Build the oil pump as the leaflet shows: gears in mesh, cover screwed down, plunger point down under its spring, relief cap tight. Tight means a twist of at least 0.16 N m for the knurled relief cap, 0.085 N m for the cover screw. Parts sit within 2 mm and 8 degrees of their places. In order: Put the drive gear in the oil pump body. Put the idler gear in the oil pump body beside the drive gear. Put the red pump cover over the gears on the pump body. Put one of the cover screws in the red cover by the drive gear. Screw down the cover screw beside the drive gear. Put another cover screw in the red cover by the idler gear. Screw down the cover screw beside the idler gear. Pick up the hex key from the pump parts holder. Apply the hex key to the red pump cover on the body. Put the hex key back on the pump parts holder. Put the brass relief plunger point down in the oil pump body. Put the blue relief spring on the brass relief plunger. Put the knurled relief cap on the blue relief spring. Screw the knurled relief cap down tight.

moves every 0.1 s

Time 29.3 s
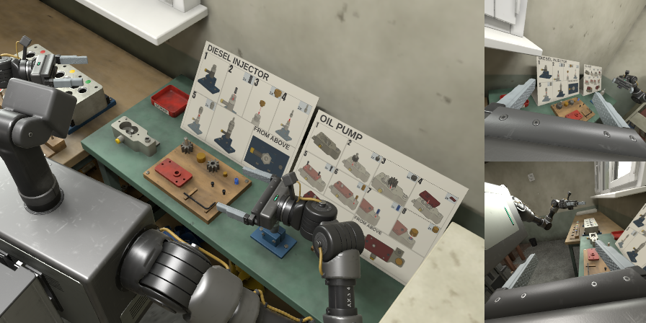C547 R490730443413507550550498587110e546751349 L390717538599507511512487402110e300752488

L500500500500500500460
R505495498500502500500 L506504500499499503460
R512487496500505500500 L516510499498496507460
R521478492500508500500 L528517498496494511460
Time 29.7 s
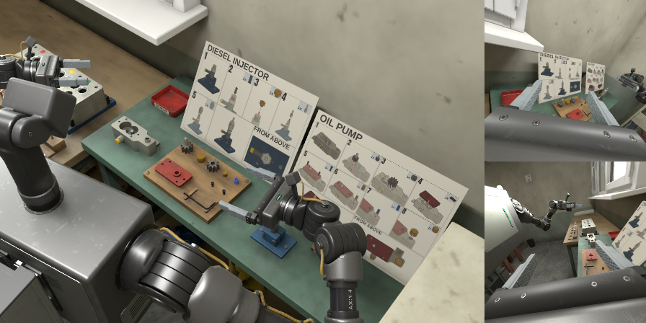C547 R493727442416507553553498585110e546750347 L393720538598513514516486402079e300751489

R527472489500510500500 L536522496495492514460
R526472489500509500500 L539525496494492517462
R520478492500508500500 L539525496494491518500e516478529
R501497499501500500500 L490491499502502495500e495504493
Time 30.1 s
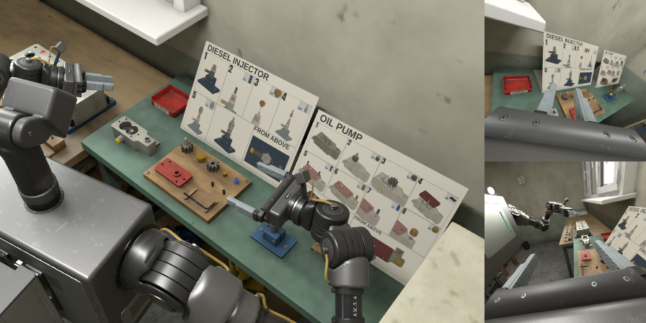C547 R498722441419507558558498581110e547746342 L408729537591534522529483406033e306747497

hold
hold
hold
hold
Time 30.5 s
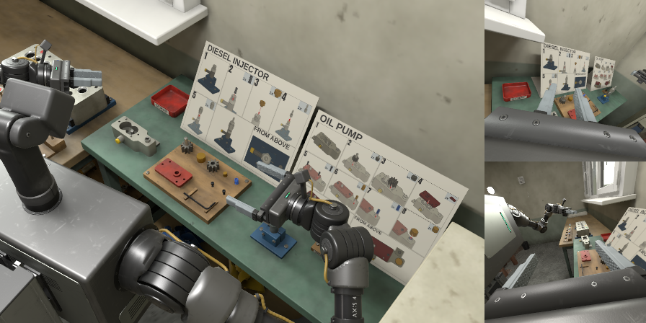C547 R497721440419507558558497581110e547746342 L400724537596522518522484404033e303750492

Re498504502 L502500500
Re494514510
Re490523518
Re489526524 L498500500
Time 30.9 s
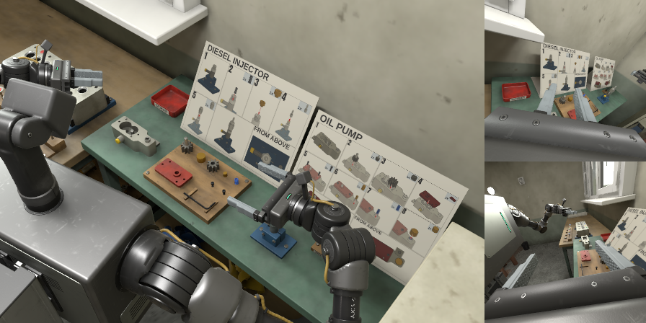C547 R498721440419507558558497581110e545750345 L400724537596522518522484404033e303750492

Re489523524
hold
hold
hold
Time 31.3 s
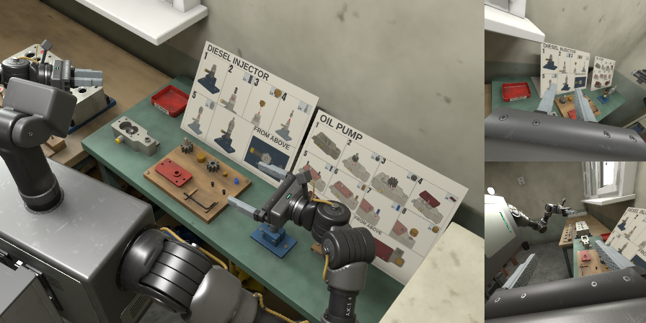C547 R498721440419507558558497581110e542756351 L400724537596522518522484404033e303750492

L500500500
hold
hold
L510506499498498504500
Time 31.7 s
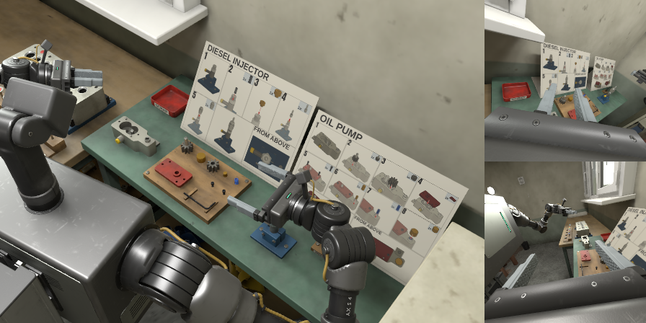C547 R498721440419507558558498581110e542756351 L400724537596522518522484404033e303750492

R500500499 L520513498497496509500
L531519497496494513500e512482523
L535522497495492515500e517477528
L537524496494491516500e523472533
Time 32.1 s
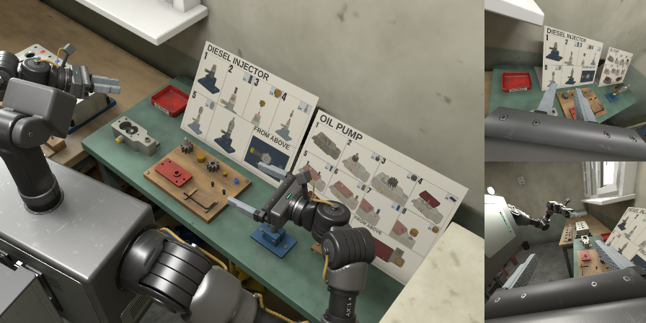C547 R498721440419507558558498581110e542756351 L412732536588540524533483407033e308745500

L537524496494491517500e531469536
L536525496494491517500e537468536
L536524496494491517500e546465536
L536525496494492517500e553465533
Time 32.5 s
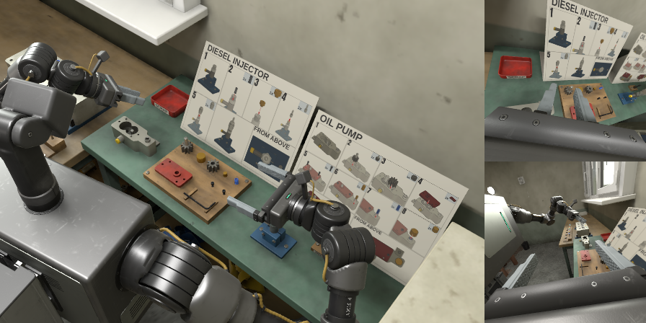C547 R498721440419507558558497581110e542756351 L425741535576558529546484413033e322733513

L536523496494492517500e557462530
L536523495494492517500e560458525
L535523495494491517500e563452520
L532523495494491517500e561451514
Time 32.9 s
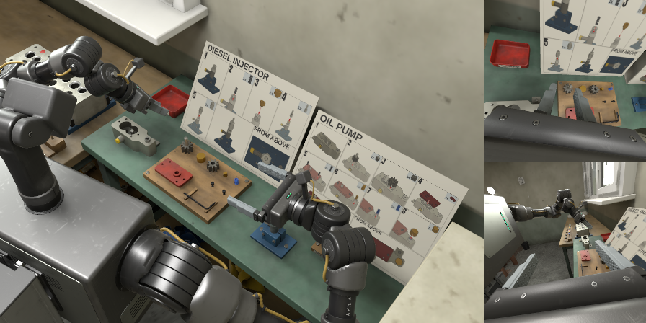C547 R498721440419507558558497581110e542756351 L441751533555577532560490421033e345717523

L529523495495491517500e560453508
L525523496495492517500e560457501
Re499502502 L521524496495492516500e557466496
L520528497496494511500e545479495
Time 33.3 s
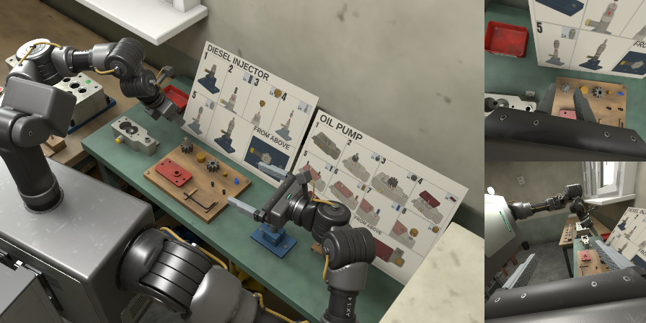C547 R498721440419507558558497581110e542756351 L450760532533589531570499428033e368701525

L519532497e531490496
L513529499e516496498
L505524499500500500500e507501499
L500514499e502501500
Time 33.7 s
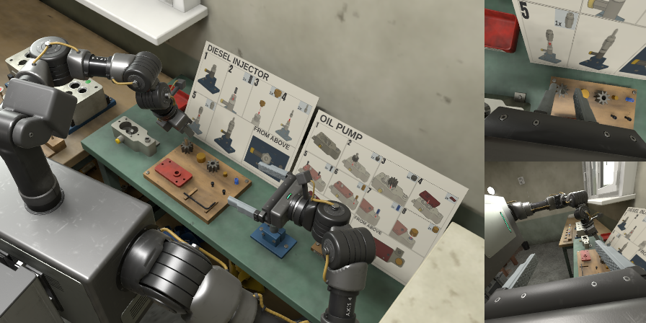C547 R498721440419507558558497581110e542757352 L455771532530590531571500430033e376698523

hold
L500501499
hold
hold
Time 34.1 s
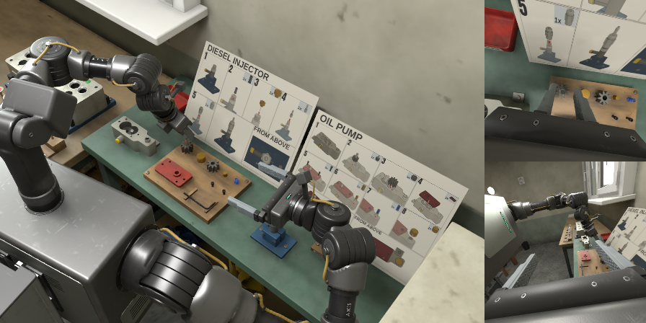C547 R498721440419507558558498581110e542757352 L455772531530590531571500430033e376698523

L498507500
L497514501
L498518501
L499517501
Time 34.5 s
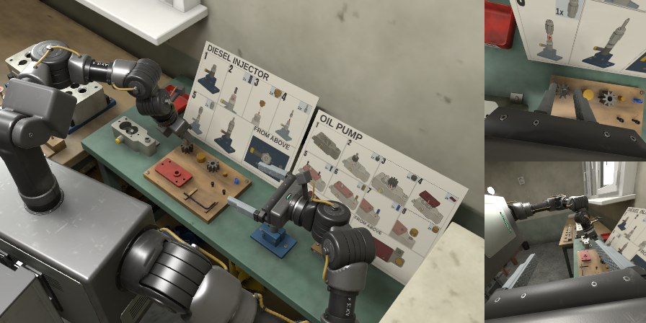C547 R498721440419507558558497581110e542757352 L454777532530590531571500430033e376701523

L500515500
L500513499
L500507500
hold
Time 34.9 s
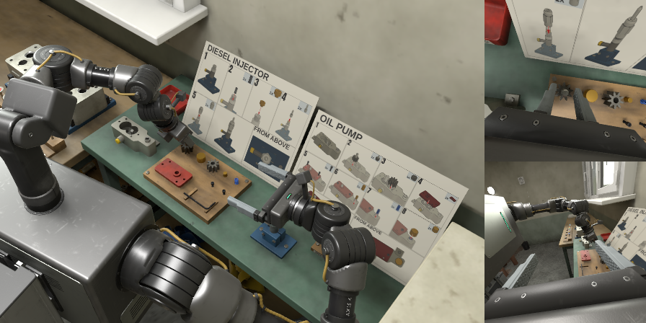C547 R498721440419507558558497581110e542757352 L454781532530590531571500429033e376705523

hold
L499500500500500500466
hold
hold
hold
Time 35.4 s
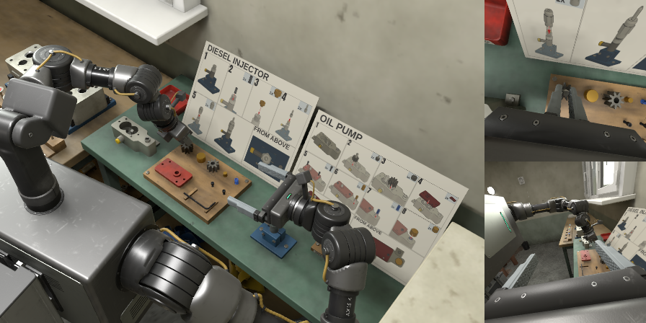C547 R498721440419507558558497581110e542757352 L454781532530590531571500429012e376705523

hold
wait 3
L500489500
L499477500500499500500
L494462503500495500500e500461500
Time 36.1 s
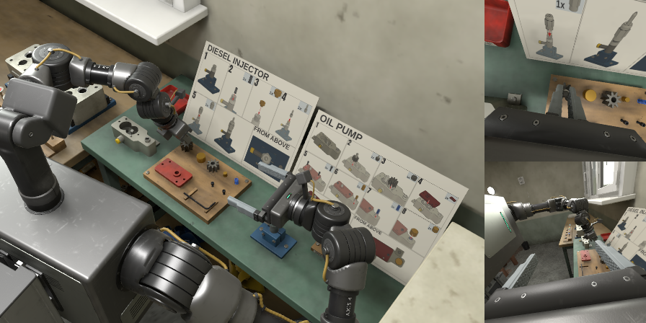C547 R498721440419507558558498581110e542757352 L454777532530590531571500430011e376702523

L485458506500491500500e496448499
L467465514500487500500e482453500
L451480519500485500500e466467502
L440493524500485500500e456482503
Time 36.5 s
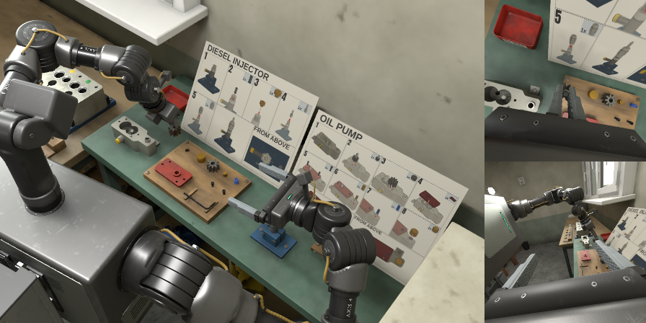C547 R498721440419507558558498581110e542757352 L443765536525590535581500442011e369686524

L439498526500487500500e452492503
L439500525499487501500e452498501
L441499524500487500500e452500499
L444501522500487500500e454502497
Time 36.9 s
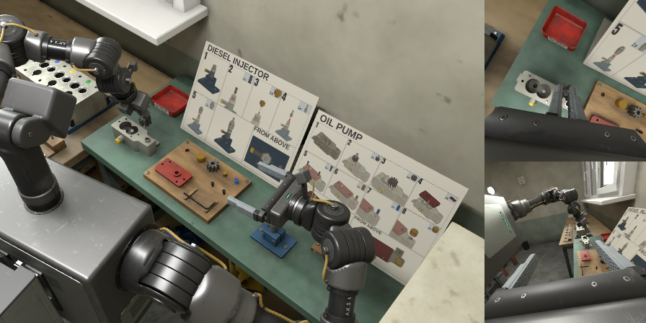C547 R498721440419507558558498581110e542757352 L419764546518590539590500457011e350683524

L450505520500489500500
L465510514500493501500
L479512508
L492509503
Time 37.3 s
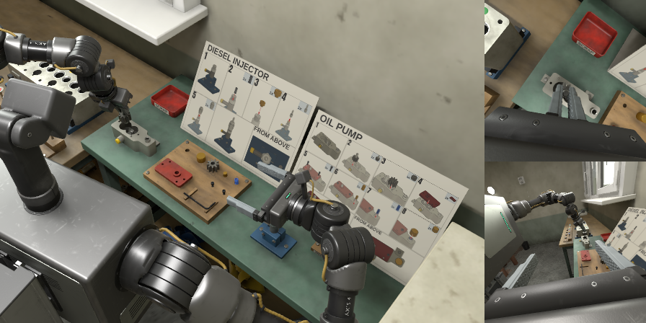C547 R498721440419507558558497581110e542757352 L405767552514590540594500467011e338686523

hold
hold
hold
hold
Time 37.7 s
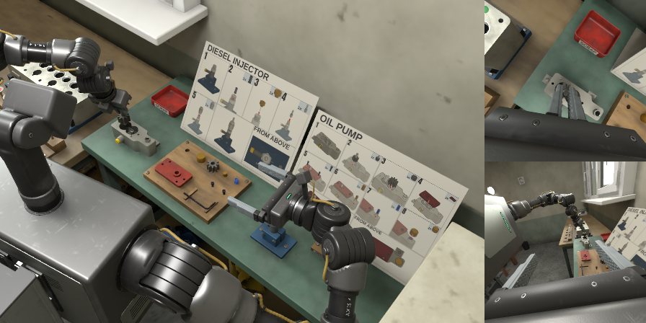C547 R498721440419507558558497581110e542757352 L404769552514590541594501467011e337687523

L500503500
L500506500
L499509500
L499510500
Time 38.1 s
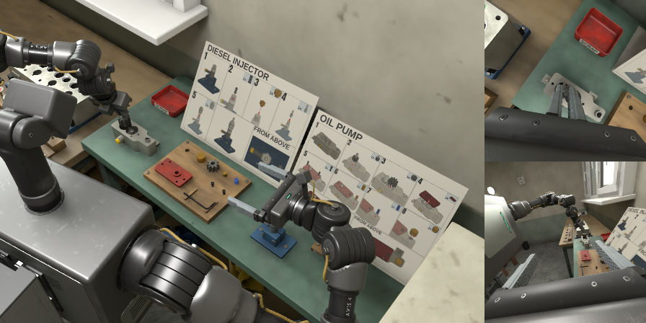C547 R498721440419507558558498581110e542757352 L404771552514590540594501467011e337688523

L499510500
L500509500
L500506499
hold
